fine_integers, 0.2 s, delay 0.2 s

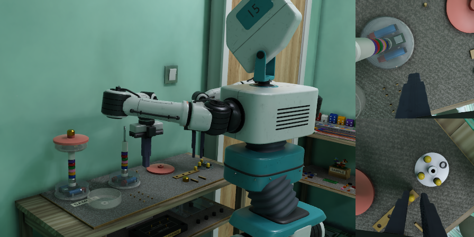R 466 -43 82, 1 0 -100, -68 -74 0, 22. L 419 260 107, 0 0 -100, 0 -100 0, 0. Base. Camera -855 1059 621, 78 -58 -21, -59 -81 3
46575,-4346,8242,29263,-11393,99,2199,41945,26016,10687,31415,-42,-28,0,0,0,0

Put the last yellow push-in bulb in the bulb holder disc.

45430,-2632,7464,28506,-13191,64,2899,41956,25996,10693,31414,-44,-24,0,-13,-1,-1
